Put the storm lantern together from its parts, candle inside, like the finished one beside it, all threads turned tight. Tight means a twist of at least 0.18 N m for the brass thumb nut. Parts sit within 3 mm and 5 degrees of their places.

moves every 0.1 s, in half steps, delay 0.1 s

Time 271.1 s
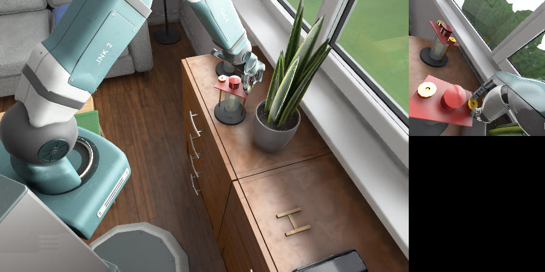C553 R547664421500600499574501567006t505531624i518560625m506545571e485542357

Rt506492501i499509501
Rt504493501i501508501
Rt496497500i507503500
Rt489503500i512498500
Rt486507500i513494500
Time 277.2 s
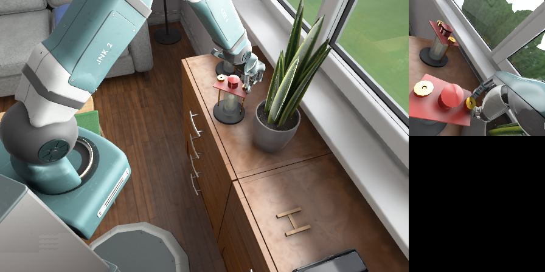C553 R547664421500600499574501567007t506531624i522562625m506545571e485542357

Rt494501500i506498500
Rt493504500i507496500
Rt495506500i505495500
Rt500507500i500494499
Rt506510500i495490498
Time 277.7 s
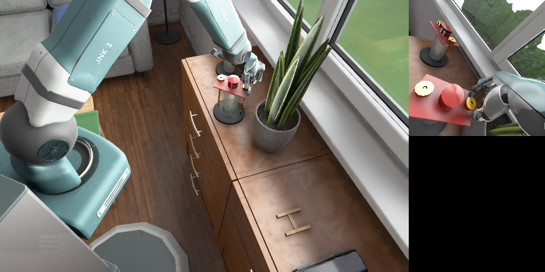C553 R547664421500600499574501567008t499531624i531562626m506545571e485542357

Rt510511499i493488497
Rt510506500i495492498
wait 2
Rt507504499i496493497
hold
Rt508504499i496494497
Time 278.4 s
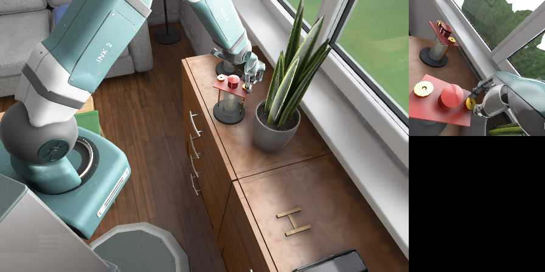C553 R547664421500600499574501567000t504537624i526557625m506545571e485542357

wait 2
Ri498494498
Rt500495501i501503501
Rt498492501i503505501
Rt497492500i503506500
Rt497495500i503503500
Rt496499500i503500500
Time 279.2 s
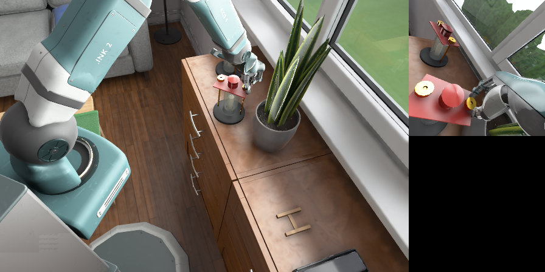C553 R547664421500600499574501567007t503531624i526562626m506545571e485542357

Rt496502500i504498500
Rt497503500i504497500
Rt500505500i501496499
Rt505508500i497493499
Rt509511499i493489497
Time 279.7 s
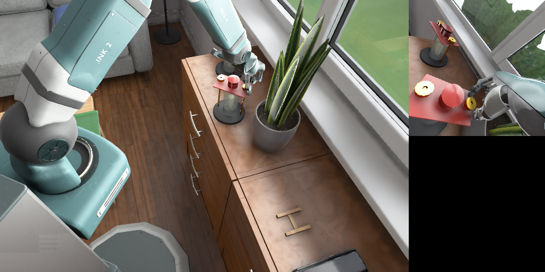C553 R547664421500600499574501567005t498532624i531560625m506545571e485542357

Rt509510499i493489497
Rt508504500i495493498
hold
hold
hold
Rt507504499
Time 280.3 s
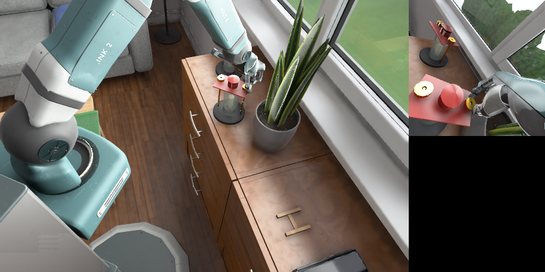C553 R547664421500600499574501567000t504538624i526557625m506545571e485542357

Ri497493497
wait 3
Rt497495500i502503500
Rt495493500i504505500
hold
Ri503502500
Rt498500500i503500500
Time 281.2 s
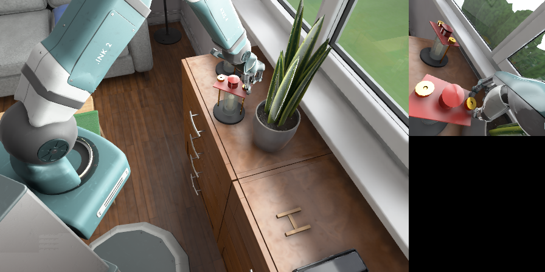C553 R547664421500600499574501567007t500531624i529562625m506545571e485542357

Rt498501500i502499500
Rt499503500i501498500
Rt503505501i498495500
Rt507509500i494490498
Rt510511499i493488497
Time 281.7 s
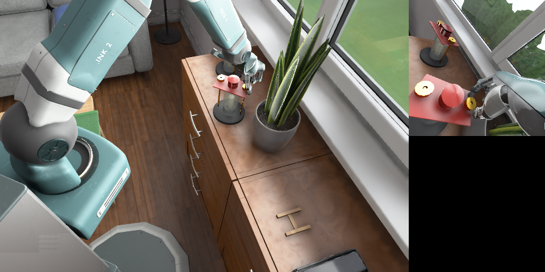C553 R547664421500600499574501567002t500534624i530558625m506545571e485542357

Rt510506500i495492498
Ri496493498
hold
hold
Ri497493497
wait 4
